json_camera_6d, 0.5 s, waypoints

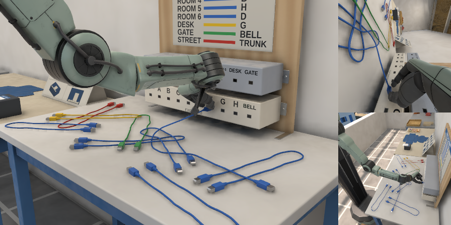R 113 -26 1111, 50 44 75, -70 -31 65, 7, tips 18 37 148, 22 72 151, 8 54 76, -14 52 68. Base. Camera 366, -2 -96 -27
{"arm": {"position": [0.113, -0.026, 1.111], "rotation": [-0.516, 0.842, -0.155, -0.697, -0.308, 0.648], "gripper": 0.007, "thumb": [0.018, 0.037, 0.148], "index": [0.022, 0.072, 0.151], "middle": [0.008, 0.054, 0.076], "ring": [-0.014, 0.052, 0.068]}, "base": [0.000, 0.000, 0.000]}

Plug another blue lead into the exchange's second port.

{"arm": {"position": [0.104, -0.047, 1.080], "rotation": [-0.587, 0.809, -0.028, -0.507, -0.340, 0.792], "gripper": 0.015, "thumb": [0.019, 0.032, 0.148], "index": [0.020, 0.080, 0.150], "middle": [0.008, 0.052, 0.086], "ring": [-0.014, 0.049, 0.078]}, "base": [0.000, 0.000, 0.001]}
